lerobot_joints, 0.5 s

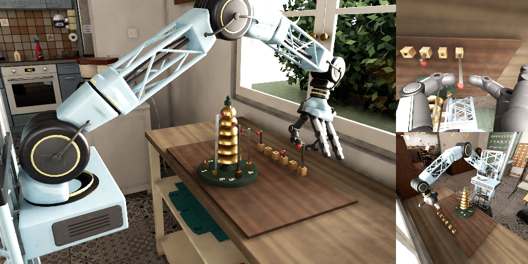R joints 3 53 6 64 -7 82 98, 822 -19 118, -33 -5 -94, -8 -99 8, 24, tips 0 -25 158, 30 125 157, 0 23 160, -30 124 157. Torso joints 420. Base. Camera 41 -703 529, 45 83 -33, 88 -48 -2
{"j1.pos": 3.4, "j2.pos": 52.7, "j3.pos": 5.8, "j4.pos": 64.4, "j5.pos": -7.2, "j6.pos": 82.4, "j7.pos": 98.2, "grip.pos": 16, "thumb_x.pos": 0.0, "thumb_y.pos": -25.1, "thumb_z.pos": 158.1, "index_x.pos": 30.3, "index_y.pos": 124.5, "index_z.pos": 157.1, "middle_x.pos": 0.0, "middle_y.pos": 22.6, "middle_z.pos": 159.6, "ring_x.pos": -30.3, "ring_y.pos": 124.3, "ring_z.pos": 157.2, "t1.pos": 420.2, "forward.pos": 0.0, "left.pos": 0.0, "turn_left.pos": 0.0}

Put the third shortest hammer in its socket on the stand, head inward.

{"j1.pos": 3.3, "j2.pos": 52.5, "j3.pos": 5.8, "j4.pos": 64.8, "j5.pos": -7.1, "j6.pos": 82.0, "j7.pos": 98.3, "grip.pos": 10, "thumb_x.pos": 0.0, "thumb_y.pos": -20.0, "thumb_z.pos": 158.1, "index_x.pos": 30.3, "index_y.pos": 124.2, "index_z.pos": 157.4, "middle_x.pos": 0.0, "middle_y.pos": 18.0, "middle_z.pos": 160.2, "ring_x.pos": -30.3, "ring_y.pos": 124.2, "ring_z.pos": 157.2, "t1.pos": 420.2, "forward.pos": -0.1, "left.pos": 0.0, "turn_left.pos": 0.0}
